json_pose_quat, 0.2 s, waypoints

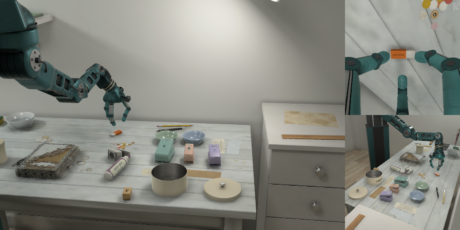R 547 365 78, 0 0 -100, -96 27 0, 49, tips 0 -34 152, 28 16 152, -28 16 152. Camera -191 -1122 749, 54 76 -37, 81 -59 -3
{"arm": {"position": [0.547, 0.365, 0.078], "rotation": [0.001, -0.604, 0.797, -0.001], "gripper": 0.049, "thumb": [0.000, -0.034, 0.152], "index": [0.028, 0.016, 0.152], "middle": [-0.028, 0.016, 0.152]}}

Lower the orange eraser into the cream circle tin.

{"arm": {"position": [0.547, 0.364, 0.057], "gripper": 0.050, "thumb": [0.000, -0.033, 0.152], "index": [0.028, 0.017, 0.152], "middle": [-0.028, 0.017, 0.152]}}
